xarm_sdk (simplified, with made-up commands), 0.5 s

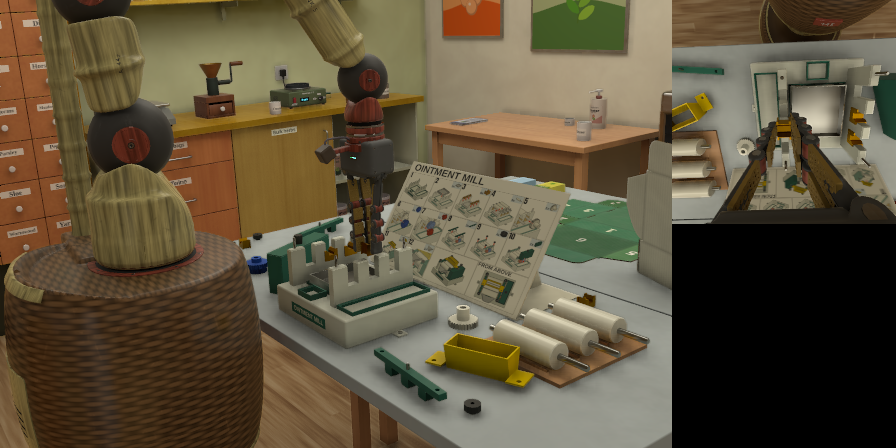R 398 -87 866, 0 0 -100, -10 100 0, 19. Base. Camera -219 -1152 1254, 44 85 -28, 88 -47 -6
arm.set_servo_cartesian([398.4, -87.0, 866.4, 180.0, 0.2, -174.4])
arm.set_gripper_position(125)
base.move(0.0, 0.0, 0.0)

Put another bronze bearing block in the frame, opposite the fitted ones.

arm.set_servo_cartesian([398.2, -87.1, 855.7, 179.9, 0.3, -174.4])
arm.set_gripper_position(55)
base.move(0.1, 0.0, 0.0)
